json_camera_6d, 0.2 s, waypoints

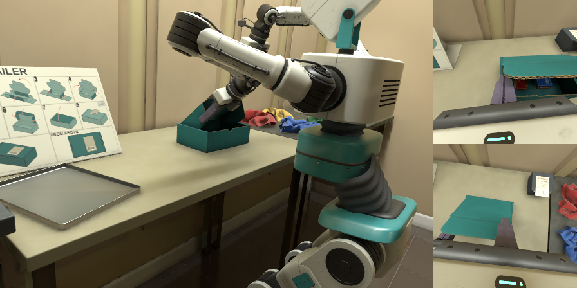R 91 -247 1256, -34 80 49, 68 -15 72, 0. L -44 -90 1151, -60 47 65, 63 -23 74, 2. Base. Camera 334, 8 -96 -26
{"right": {"position": [0.091, -0.247, 1.256], "rotation": [-0.651, -0.577, 0.493, 0.676, -0.146, 0.722], "gripper": 0.000}, "left": {"position": [-0.044, -0.090, 1.151], "rotation": [-0.504, -0.850, 0.155, 0.625, -0.235, 0.744], "gripper": 0.002}, "base": [0.000, 0.000, 0.000]}

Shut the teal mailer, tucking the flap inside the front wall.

{"right": {"position": [0.080, -0.223, 1.223], "rotation": [-0.659, -0.553, 0.510, 0.676, -0.139, 0.724], "gripper": 0.000}, "left": {"position": [-0.044, -0.087, 1.152], "rotation": [-0.518, -0.839, 0.169, 0.623, -0.234, 0.747], "gripper": 0.000}, "base": [0.000, 0.000, 0.000]}
